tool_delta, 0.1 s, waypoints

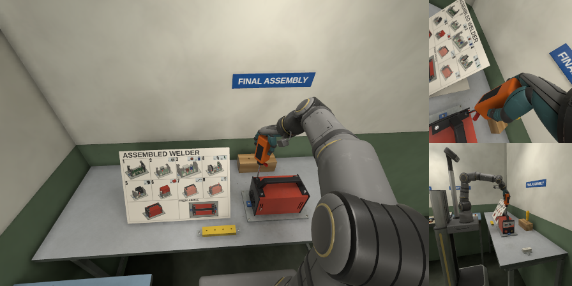R 173 410 463, 1 100 1, -57 0 82, 36, tips 12 16 104, 17 65 105, 3 65 105. Base. Camera 716, 0 64 77, 100 0 0

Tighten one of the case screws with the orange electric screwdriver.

R500500507499501500486t501528491i500487498m500485496 B500500500
